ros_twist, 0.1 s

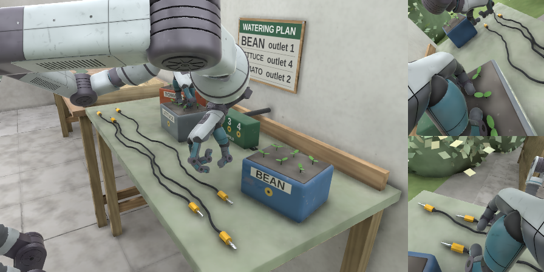R 615 -341 889, 2 -43 -90, -100 -5 0, 16, tips 24 33 133, 26 84 135, 8 54 93. L 747 91 929, 1 -3 -100, -5 100 -3, 16, tips 24 -33 133, 26 -83 135, 8 -54 93. Base. Camera 226 -945 1306, 47 79 -40, 86 -51 0

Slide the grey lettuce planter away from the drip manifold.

right_twist: {linear: {x: 0.000, y: 0.000, z: 0.000}, angular: {x: 0.00, y: 0.00, z: 0.00}}
right_gripper: {position: 0.016}
right_thumb: {thumb_x: 0.000, thumb_y: 0.000, thumb_z: 0.000}
right_index: {index_x: 0.000, index_y: 0.000, index_z: 0.000}
right_middle: {middle_x: 0.000, middle_y: 0.000, middle_z: 0.000}
left_twist: {linear: {x: -0.014, y: 0.000, z: -0.011}, angular: {x: 0.00, y: 0.00, z: 0.00}}
left_gripper: {position: 0.016}
left_thumb: {thumb_x: 0.000, thumb_y: 0.000, thumb_z: 0.000}
left_index: {index_x: 0.000, index_y: 0.000, index_z: 0.000}
left_middle: {middle_x: 0.000, middle_y: 0.000, middle_z: 0.000}
cmd_vel: {linear: {x: 0.000, y: 0.000}, angular: {z: 0.00}}
